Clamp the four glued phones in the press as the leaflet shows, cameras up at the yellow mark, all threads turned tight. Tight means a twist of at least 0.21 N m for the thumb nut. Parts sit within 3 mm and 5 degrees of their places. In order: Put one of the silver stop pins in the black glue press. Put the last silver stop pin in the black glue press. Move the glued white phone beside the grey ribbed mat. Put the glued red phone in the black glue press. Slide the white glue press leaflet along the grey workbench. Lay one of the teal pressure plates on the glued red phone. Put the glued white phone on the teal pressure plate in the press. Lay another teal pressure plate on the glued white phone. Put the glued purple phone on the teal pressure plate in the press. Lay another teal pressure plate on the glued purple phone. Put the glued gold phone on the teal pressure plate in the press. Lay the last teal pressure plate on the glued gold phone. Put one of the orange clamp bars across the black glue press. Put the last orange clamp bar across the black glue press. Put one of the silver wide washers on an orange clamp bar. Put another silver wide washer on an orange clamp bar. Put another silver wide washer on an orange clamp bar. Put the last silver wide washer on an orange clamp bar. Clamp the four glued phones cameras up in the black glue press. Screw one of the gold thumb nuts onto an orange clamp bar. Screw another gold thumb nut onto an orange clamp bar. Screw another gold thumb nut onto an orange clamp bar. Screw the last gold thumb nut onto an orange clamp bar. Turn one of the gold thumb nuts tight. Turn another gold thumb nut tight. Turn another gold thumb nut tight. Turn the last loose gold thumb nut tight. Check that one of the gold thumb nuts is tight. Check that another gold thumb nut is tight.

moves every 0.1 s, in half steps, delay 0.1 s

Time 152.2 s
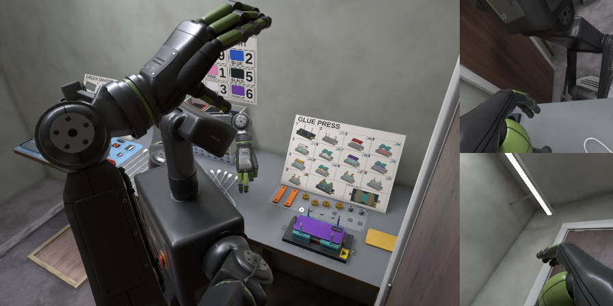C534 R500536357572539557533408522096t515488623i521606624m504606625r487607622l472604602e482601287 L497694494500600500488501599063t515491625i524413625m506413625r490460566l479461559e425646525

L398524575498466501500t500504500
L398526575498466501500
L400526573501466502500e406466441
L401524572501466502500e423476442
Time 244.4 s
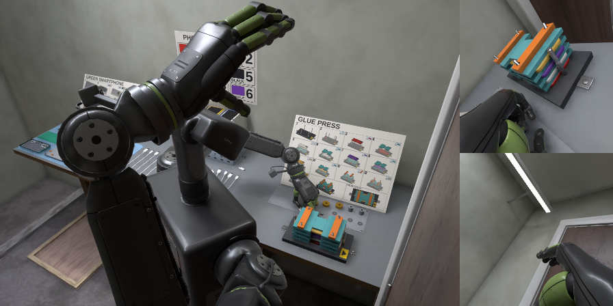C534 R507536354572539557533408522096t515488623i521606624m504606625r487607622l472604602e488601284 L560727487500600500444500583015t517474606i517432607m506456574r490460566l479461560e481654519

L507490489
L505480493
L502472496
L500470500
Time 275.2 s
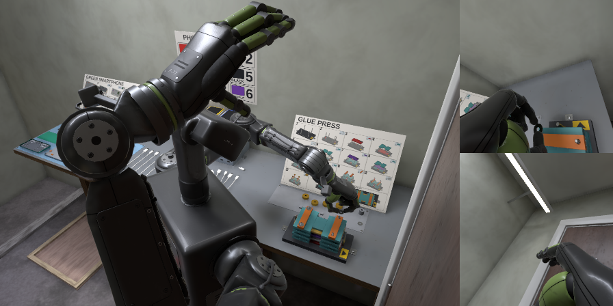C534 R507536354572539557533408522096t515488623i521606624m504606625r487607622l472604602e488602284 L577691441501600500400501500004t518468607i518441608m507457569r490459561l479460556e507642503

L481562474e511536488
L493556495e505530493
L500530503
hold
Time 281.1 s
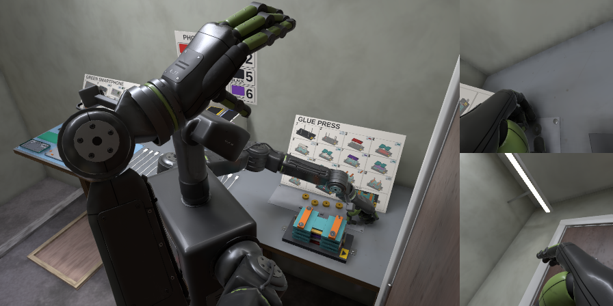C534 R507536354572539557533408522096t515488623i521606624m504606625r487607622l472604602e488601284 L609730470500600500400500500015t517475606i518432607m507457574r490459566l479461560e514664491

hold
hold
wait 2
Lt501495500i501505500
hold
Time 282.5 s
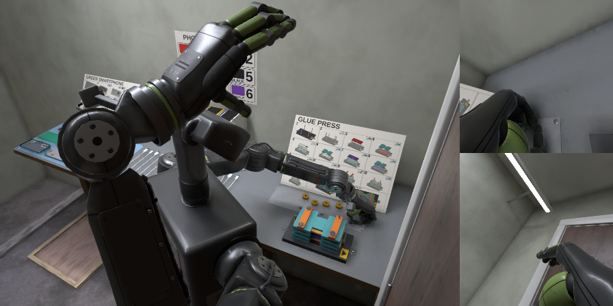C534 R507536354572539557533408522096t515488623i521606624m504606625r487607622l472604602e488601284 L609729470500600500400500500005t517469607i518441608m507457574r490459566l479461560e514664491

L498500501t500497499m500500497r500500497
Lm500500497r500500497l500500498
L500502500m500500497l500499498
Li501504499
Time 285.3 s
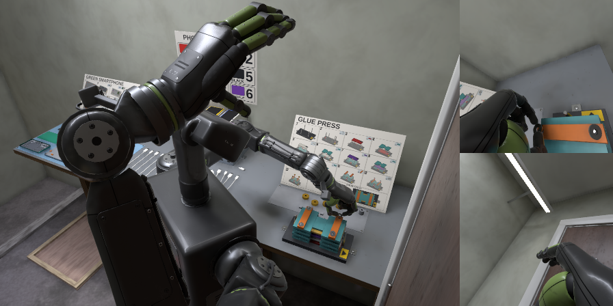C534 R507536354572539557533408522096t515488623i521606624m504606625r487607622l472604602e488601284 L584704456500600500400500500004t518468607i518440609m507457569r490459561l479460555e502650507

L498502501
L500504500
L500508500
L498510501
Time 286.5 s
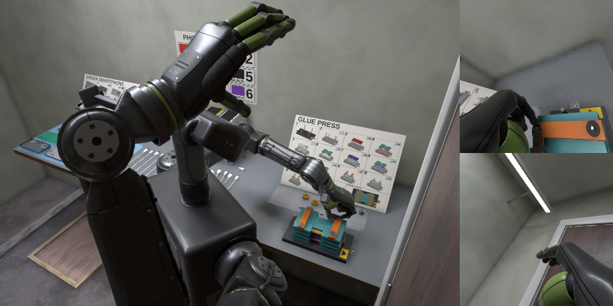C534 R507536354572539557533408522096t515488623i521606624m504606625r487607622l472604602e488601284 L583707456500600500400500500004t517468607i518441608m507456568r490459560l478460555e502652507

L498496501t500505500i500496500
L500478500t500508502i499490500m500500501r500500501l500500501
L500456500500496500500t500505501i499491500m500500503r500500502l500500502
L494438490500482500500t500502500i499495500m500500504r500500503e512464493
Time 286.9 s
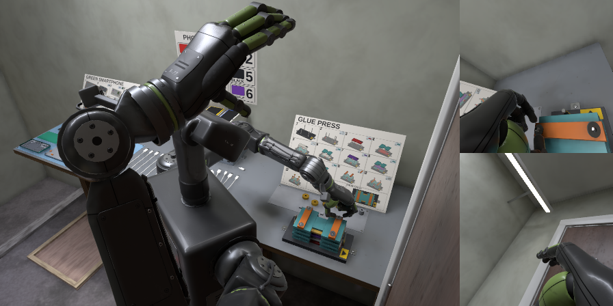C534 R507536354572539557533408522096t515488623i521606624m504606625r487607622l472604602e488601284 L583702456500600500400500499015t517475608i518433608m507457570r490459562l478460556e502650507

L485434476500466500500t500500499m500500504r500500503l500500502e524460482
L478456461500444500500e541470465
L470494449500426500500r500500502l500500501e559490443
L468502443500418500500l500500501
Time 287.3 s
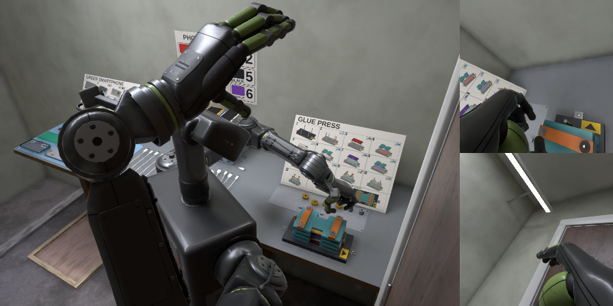C534 R507536354572539557533408522096t515488623i521606624m504606625r487607622l472604602e488601284 L579694448500600499408500461015t517474607i517432608m507457574r490459565l478460558e510644500

L468506443500416500500
L472510448501424502500r500500501l501501501e563490413
L476514455501434502500e550464419
L483520473503454500500e531464443
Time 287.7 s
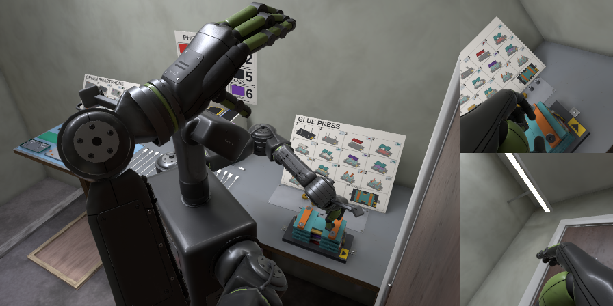C534 R507536354572539557533408522096t515488623i521606624m504606625r487607622l472604602e488601284 L573696436500600500443500418015t517475607i517432608m507457574r490459566l479461559e523641483

L490528488500474500500e517486465
L495520497e507494484
L498504501e502492496
Le500500500
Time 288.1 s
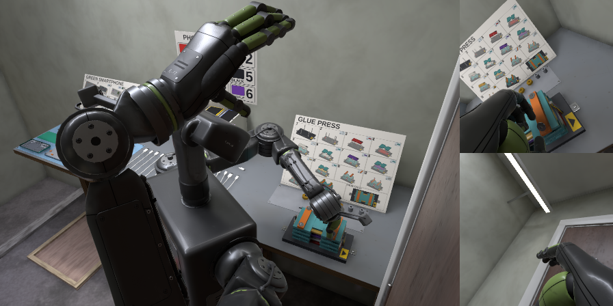C534 R507536354572539557533408522096t515488623i521606624m504606625r487607622l472604602e487601285 L572700434500600500453500412015t517475607i517432608m507457574r491459566l479461559e525639478

hold
hold
hold
L498500501500504500500
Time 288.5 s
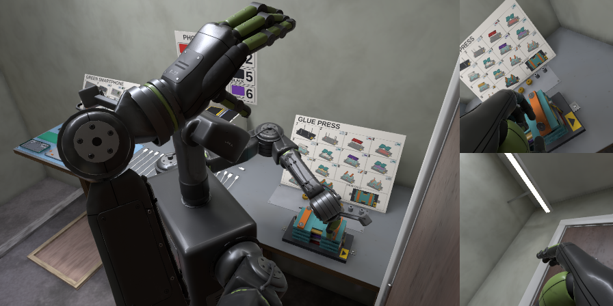C534 R507536354572539557533408522096t515488623i521606624m504606625r487607622l472604602e487601284 L572700434500600500452500412015t517475607i517432608m507457574r491459566l479461559e525639478

L497500503500508500500
L497500503500510500500
L498500501500510500500
L497502500500510500500
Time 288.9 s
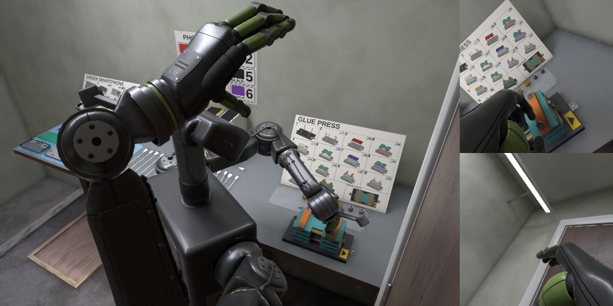C534 R507536354572539557533408522096t515488623i521606624m504606625r487607622l472604602e487601284 L571700434500600500447500415015t517475607i517432608m507457574r491459566l479461559e524639480

L497502500500510500500
L497500503500510500500
L497500503500510500500
L497502500500512500500
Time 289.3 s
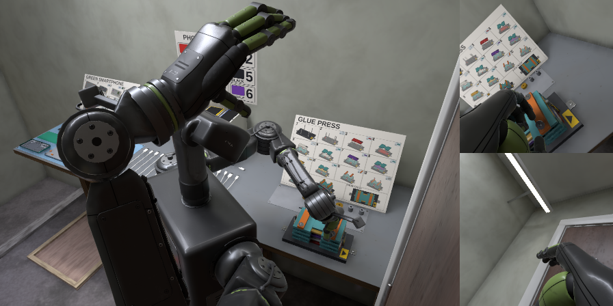C534 R507536354572539557533408522096t515488623i521606624m504606625r487607622l472604602e488601284 L571701434500600500440500420015t517475607i517432608m507457574r491459566l479461559e523639481

L497502500500512500500
L498500501500510500500
L498500501500510500500
L497502503500510500500
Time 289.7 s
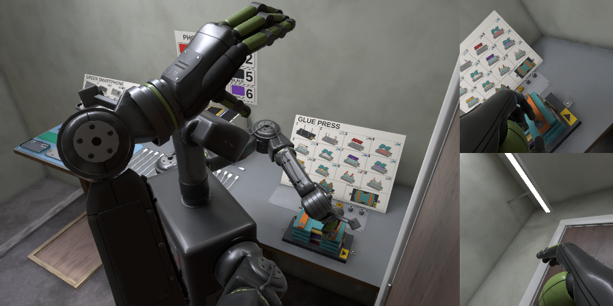C534 R507536354572539557533408522096t515488623i521606624m504606625r487607622l472604602e488601284 L571701434500600500434501425015t517475607i517432608m507457574r491459566l479461559e523639483

L497502503500510500500
L497500500500510500500
L497500500500512500500
L497502503500510500500
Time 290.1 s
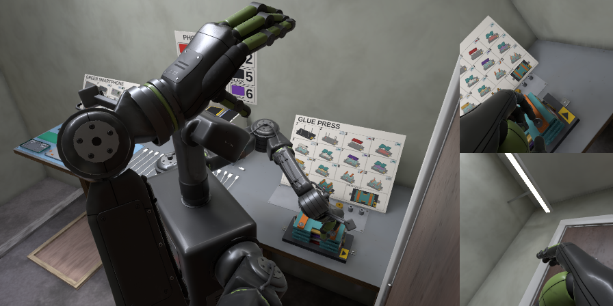C534 R507536354572539557533408522096t515488623i521606624m504606625r487607622l472604602e488601284 L570702433500600501428501431015t517475607i517432608m507457574r490459566l479461559e522638484

L497502503498508501500
hold
L498498501500502500500
hold
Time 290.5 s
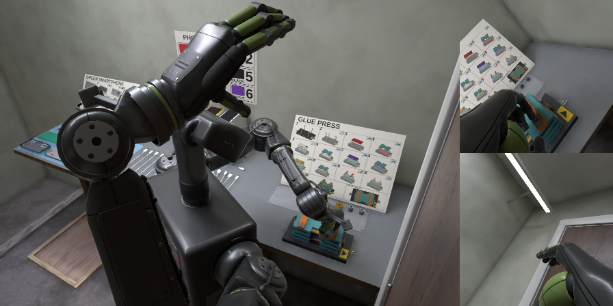C534 R507536354572539557533408522096t515488623i521606624m504606625r487607622l472604602e488601284 L570702434500600500425500433015t517475607i517432608m507457574r491459566l479461559e521638485

hold
hold
L501502502
L501506502
L501506504
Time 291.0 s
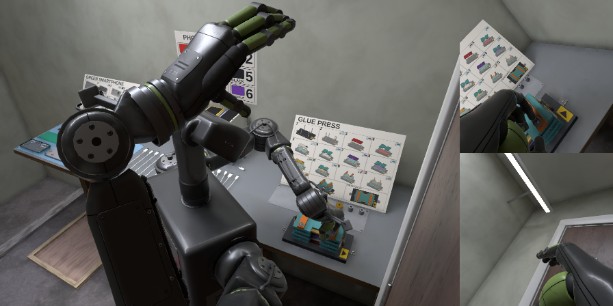C534 R507536354572539557533408522096t515488623i521606624m504606625r487607622l472604602e488601284 L570703433500600501425500433015t517475607i517432608m507457574r491459566l479461559e521639485

L502506506
L502506506
L502504506
L503504503
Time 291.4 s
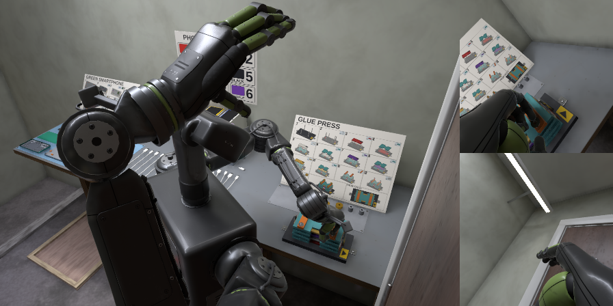C534 R507536354572539557533408522096t515488623i521606624m504606625r487607622l472604602e488601284 L571704434500600501425500433015t517475607i517432608m507457574r491459566l479461559e521640486

hold
L498496501
L500490503
L500488503
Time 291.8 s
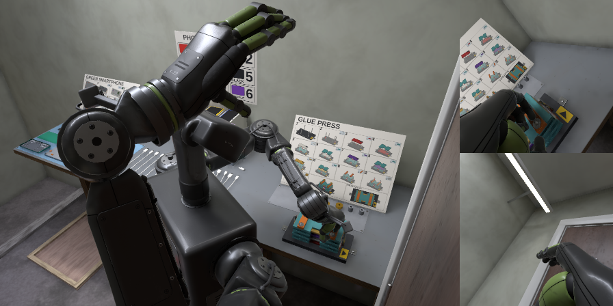C534 R507536354572539557533408522096t515488623i521606624m504606625r487607622l472604602e488601284 L571704434500600501425500433015t517475607i517432608m507457574r491459566l479461559e521640486

L500488503
L498486501
L498486501
L498488501
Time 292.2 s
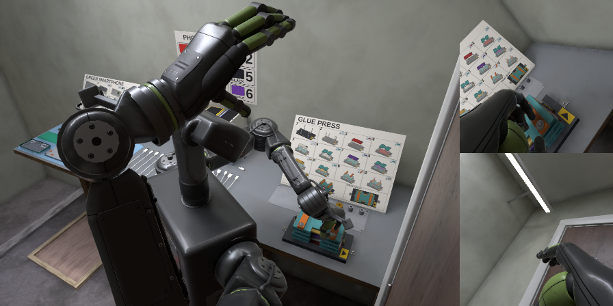C534 R507536354572539557533408522096t515488623i521606624m504606625r487607622l472604602e487601284 L571701434500600500425500433015t517475607i517432608m507457574r491459566l479461559e521638486

L500488503
Le498486501
hold
hold
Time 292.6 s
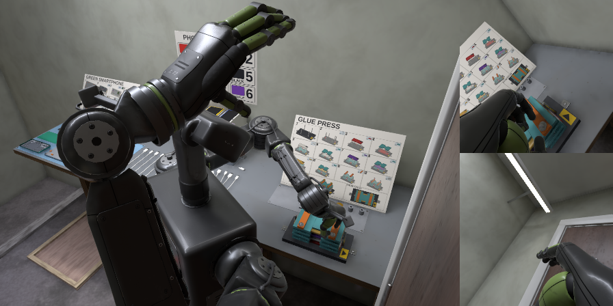C534 R507536354572539557533408522096t515488623i521606624m504606625r487607622l472604602e488601284 L571699435500600500425500433015t517475607i517432608m507457574r491459566l479461559e521636486

hold
hold
L498476501
L500452503
L497432515500502500500
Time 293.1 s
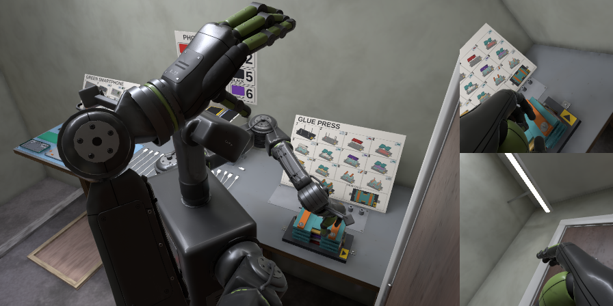C534 R507536354572539557533408522096t515488623i521606624m504606625r487607622l472604602e488601284 L571695435500600500425500433015t517475607i517432608m507457574r491459566l479461559e520634486

L495430535500508500500
L495462572500516500500
L494504604498522501500e428502586
L492528621498524501500e412518594
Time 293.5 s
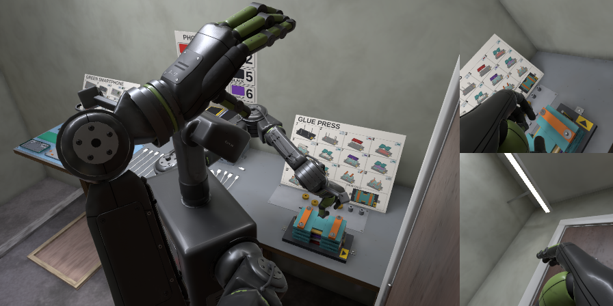C534 R507536353572539558533408522096t515488623i521606624m504606625r487607622l472604602e487601284 L570687448500600500419500442015t517475607i517432608m507457574r491459566l479461559e510630499

L492532621499526498500e407522583
L491534617500526500500
L491532617500524500500
L493532616500524500500
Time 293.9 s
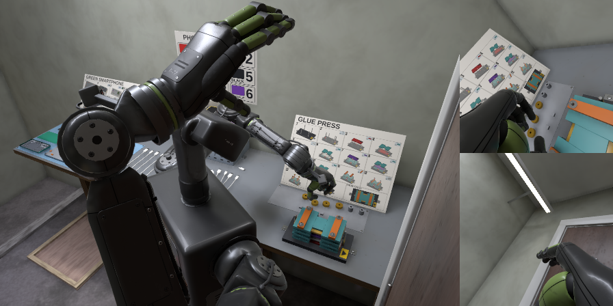C534 R507536354572539557533408522096t515488623i521606624m504606625r487607622l472604602e488601284 L568694474500600500409500458015t517475607i517432608m507457574r491459566l479461559e490636515

L492534619500526500500e413518539
L492534619500526500500
L493538613499524498500
L496554582500518497500
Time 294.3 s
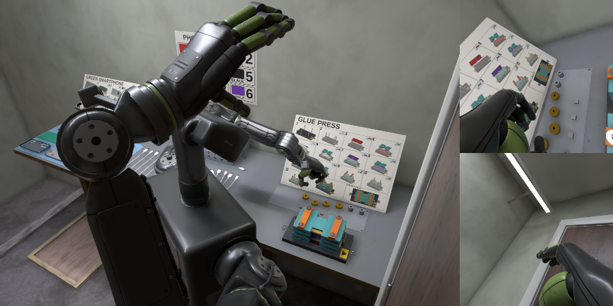C534 R507536354572539557533408522096t515488623i521606624m504606625r487607622l472604602e488602284 L567702499500600499403500476015t517475607i517432608m507457574r491459566l479461559e474640522

L498570551502510499500
L500564521
L501546504500502500500e504512499
L502524499e504502499
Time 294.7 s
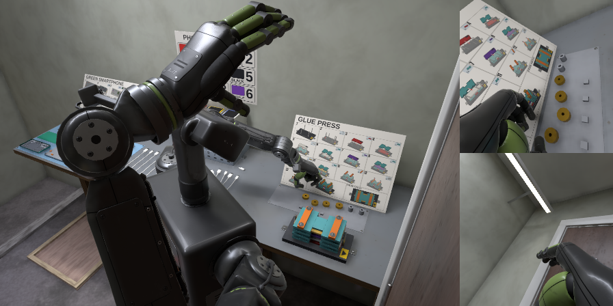C534 R507536354572540557533408522096t515488623i521606624m504606625r487607622l472604602e488601284 L566716506500600500402500481015t517475607i517432608m507457574r491459566l479461559e472646522

Le500500500
hold
hold
hold
L500500500
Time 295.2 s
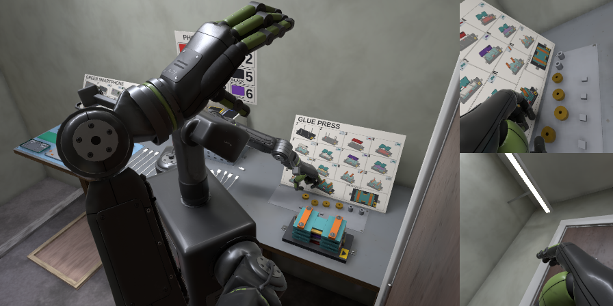C534 R507536354572539557533408522096t515488623i521606624m504606625r487607622l472604602e488602284 L566716506500600500402500481015t517475607i517432608m507457574r491459566l479461559e473646522

hold
L502500499
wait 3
Lt500500501i500499502m499500501
Lt501506508i500491510m499499512
Lt500519517i501477517m498490533
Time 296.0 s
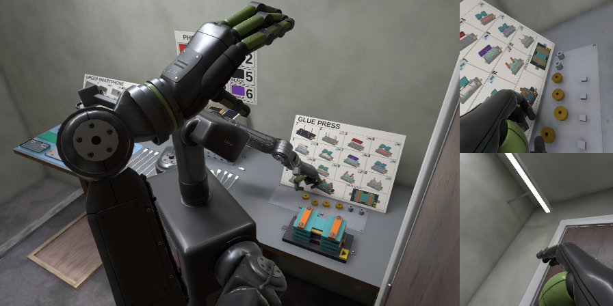C534 R507536354572539557533408522096t515488623i521606624m504606625r487607622l472604602e488602284 L566717506500600500402500481016t517475607i517431609m506457574r491459566l479461559e473646522

Lt500530516i505468514m499461547
Lt498530508i504475506m501440538
Lt498520501i505489500m502454519
Li503495499m502474502
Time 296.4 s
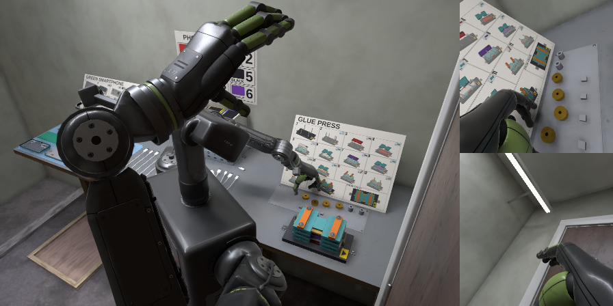C534 R507536354572539557533408522096t515488623i521606624m504606625r487607622l472604602e488602284 L566717506500600500402500481086t517506624i521397625m505412625r491459566l479461559e473646522

Lt499503499m500489499
hold
hold
hold
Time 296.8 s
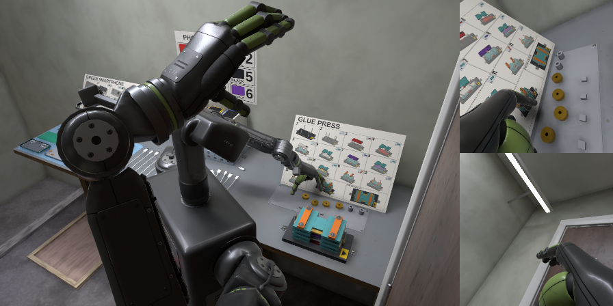C534 R507536354572539557533408522096t515488623i521606624m504606625r487607622l472604602e488602284 L566717506500600500402500481096t515512623i523396625m506394625r491459566l479461559e473646522

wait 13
L500502500t500496501i500502500m500503500
L499504498t500483501i500512500m500512500
L500506497m500512500
L502506499t500487500m500512500
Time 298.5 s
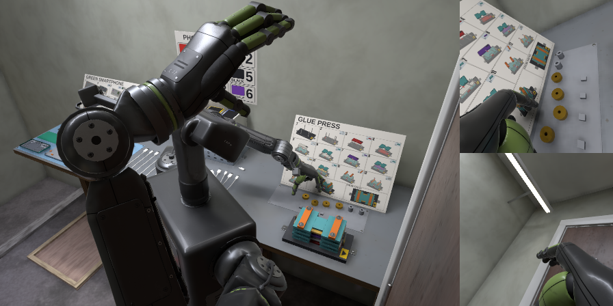C534 R507536354572539557533408522096t515488623i521606624m504606625r487607622l472604602e488602284 L566717505500600500402500481078t515498624i523407626m506404625r491459566l479461559e473646522

L500506500t500488500i501509499m500512500
L499506498t500485500i501513500m500512500
L499506498t500485500i500513500m500512500
L502504499i500513500m500512500
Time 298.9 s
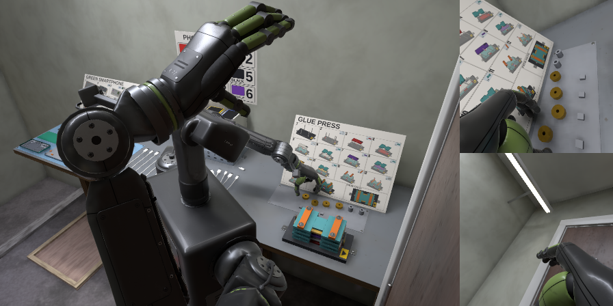C534 R507536354572539557533408522096t515488623i521606624m504606625r487607622l472604602e488602284 L566719505500600500402500481049t515483624i524420625m506418625r491459566l479461559e473647522

L502504499t500498500i500505500m500510500
L500504500t500499500i500504500m500505500
L500506500t500501500i499500500m501500500
L500508500t500497500i500502500m500501500r500500498l500500499
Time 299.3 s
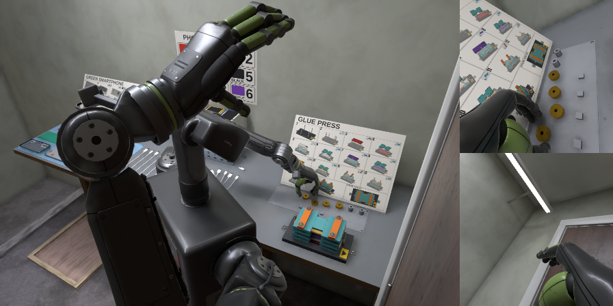C534 R507536354572539557533408522096t515488623i521606624m504606625r487607622l472604602e488602284 L566720505500600500402500481038t515479624i524426625m506426625r491459566l479461559e473648522

L500516497t500499500i500501500r499500500l500499500
L502522499t500497500i500502500m500503500r500500498l500500499
L500516500i500501500m500501500r500500501l500500501
Lt500496499i500502500m500502499r500500499l500500499
